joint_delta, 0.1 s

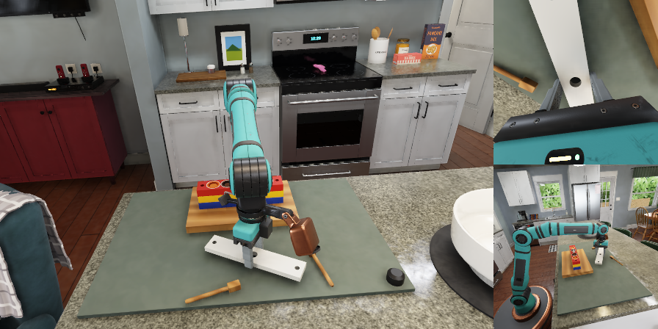R joints -18 16 80 0 83 -61, 785 232 36, 0 0 -100, -98 19 0, 51. Base. Camera 1345 391 610, -84 -25 -48, -25 97 -5

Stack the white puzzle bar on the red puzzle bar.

R501476481500543438495 B500500500
